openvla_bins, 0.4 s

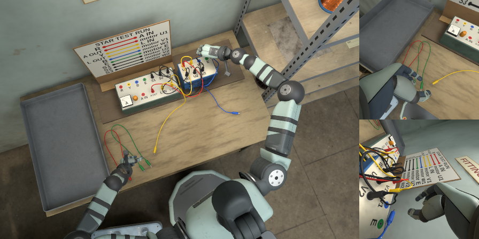R 106 -314 1326, -28 -26 92, -94 -13 -32, 14, tips 13 21 104, 13 58 106, 5 37 62, -8 34 55. L -186 169 1252, 65 -21 73, 74 0 -67, 18, tips 13 -18 104, 12 -61 106, 5 -36 62, -8 -34 55. Base. Camera 2268, 0 -24 -97

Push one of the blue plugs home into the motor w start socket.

132 122 124 98 118 176 42 128 128 128 128 128 128 128 128 128 128 128 128 128 128 128 128 128 128 56 128 128 128 128 128 128 128 128 128 128 128 128 128 128 128
